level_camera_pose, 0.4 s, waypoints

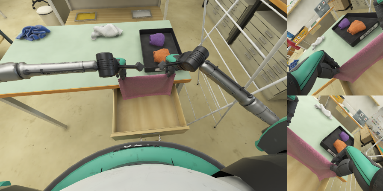R 125 461 395, -1 100 4, -22 -4 97, 3, tips 17 34 125, 22 52 126, 1 51 126, -13 47 122, -27 49 109. L -97 461 373, 0 100 4, -1 4 -100, 0, tips 16 -39 125, 22 -51 126, 3 -49 126, -13 -47 121, -27 -49 110. Base. Head -6 57. Camera 1367, 0 87 50, 100 0 0
R531615349499600504478496597003t500500500i500500500m500500500r500500500l500500500 L476615343500600504499504400000t500500500i500500500m500500500r500500500l500500500 B500500500 E500500

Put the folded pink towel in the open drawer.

R531617350499600505478495597000t504542478i497474487m504486492r500501500 L475617345500600505499505400000t505458476i496525487m502512493
